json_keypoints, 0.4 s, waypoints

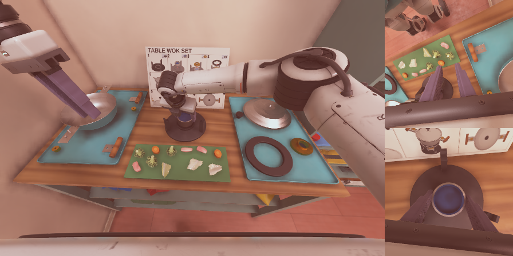R 582 33 57, 40 -12 -91, -30 -96 0, 76. L 395 272 263, -4 -20 -98, 31 93 -20, 30. Base. Head 0 50. Camera 147 0 494, 64 0 -77, 0 -100 0
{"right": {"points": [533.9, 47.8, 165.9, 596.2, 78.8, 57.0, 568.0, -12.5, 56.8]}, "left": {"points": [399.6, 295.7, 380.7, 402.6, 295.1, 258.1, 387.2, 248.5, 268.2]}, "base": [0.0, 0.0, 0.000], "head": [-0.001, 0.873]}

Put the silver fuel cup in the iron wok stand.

{"right": {"points": [533.9, 47.0, 152.1, 594.8, 73.1, 43.3, 569.5, -8.5, 43.1]}, "left": {"points": [399.5, 295.7, 380.7, 402.5, 295.1, 258.2, 387.2, 248.5, 268.3]}}
